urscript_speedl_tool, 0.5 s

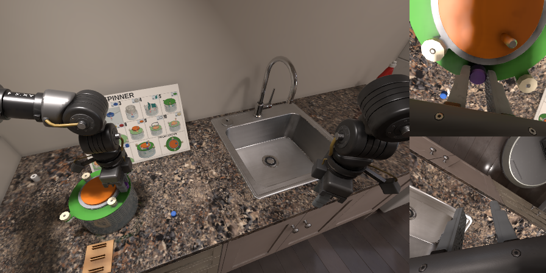R 297 464 261, 0 100 0, -45 0 -89, 35. L -261 548 348, 0 100 0, -13 0 99, 23. Base. Camera 676, 0 69 72, 100 0 0

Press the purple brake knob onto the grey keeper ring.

speedl(in_tool([0.000, 0.000, 0.000, 0.00, 0.00, 0.00]), a=5) # right
rq_move(172) # right
speedl(in_tool([0.001, 0.001, 0.000, 0.00, 0.00, 0.00]), a=5) # left
rq_move(177) # left
set_base([0.000, 0.000, 0.000])
